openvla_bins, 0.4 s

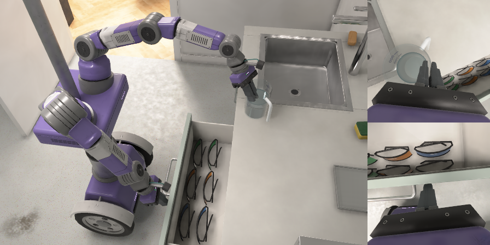R -72 295 1268, 46 58 67, -10 78 -61, 0. L 266 -98 1315, 45 78 43, -67 61 -41, 9. Camera 1299, -5 -62 -78

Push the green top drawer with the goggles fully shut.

178 134 121 125 141 118 1 128 128 128 128 128 128 0
